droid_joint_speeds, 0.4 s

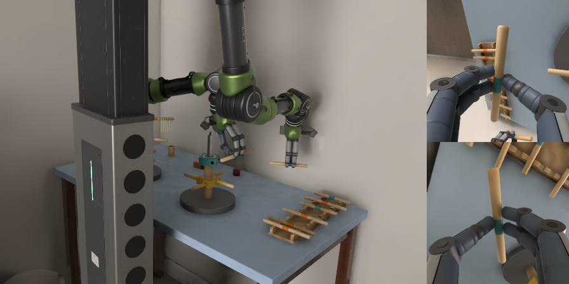R joints -11 5 85 17 -62 146, 524 -113 145, -9 -8 -99, -76 -64 12, 7, tips 0 -12 144, 12 12 146, -12 12 146. L joints -60 -13 116 -10 -104 -36, 256 -103 222, 6 -56 -82, 13 82 -55, 7, tips 0 13 145, 12 -12 146, -12 -12 146. Torso joints 817. Base. Camera -593 -967 582, 63 73 -26, 76 -65 4

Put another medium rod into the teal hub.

[-0.48, 0.06, 0.10, 0.35, -0.49, -0.51, 1.00, 0.000, 0.000, 0.000, 0.000, 0.000, 0.000, 0.000, 0.000, 0.000, -0.23, -0.22, 0.14, 0.13, -0.05, 0.75, 1.00, 0.000, 0.000, 0.000, 0.000, 0.000, 0.000, 0.000, 0.000, 0.000, 0.000, 0.000, 0.000, 0.000]
